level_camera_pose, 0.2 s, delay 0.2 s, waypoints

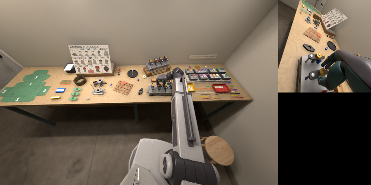R 203 699 591, 0 100 -1, -79 1 61, 29, tips 15 26 122, 23 69 123, 6 69 122, -8 32 78, -18 32 70. Base. Camera 1679, 0 82 58, 100 0 0
R551675398500600499421501561029t500500500i500500500m500500500r500500500l500500500 B500500500

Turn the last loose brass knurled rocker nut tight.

R551675398500600499402499482029l500500501
